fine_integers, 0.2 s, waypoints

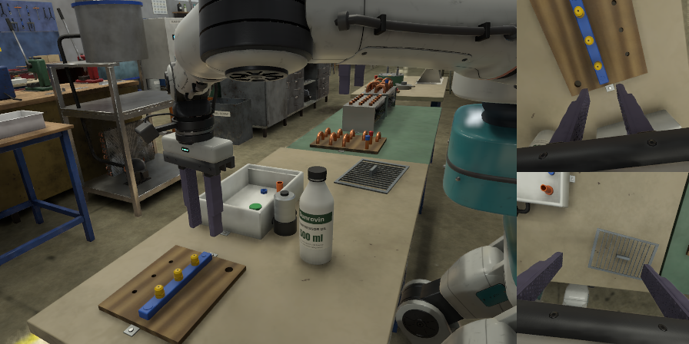R 381 -221 274, 0 0 -100, 0 -100 0, 128. L 508 269 87, 0 0 -100, 99 -15 0, 44. Base. Camera 133 704 409, 47 -80 -37, -87 -49 -5
38112,-22086,27425,-31398,-6,5,12800,50805,26901,8747,23763,20467,13,4392,0,0,0

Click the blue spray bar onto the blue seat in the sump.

38101,-22086,27399,-31409,-4,5,12800,50818,31702,8221,22706,21634,7,4392,-10,6,2
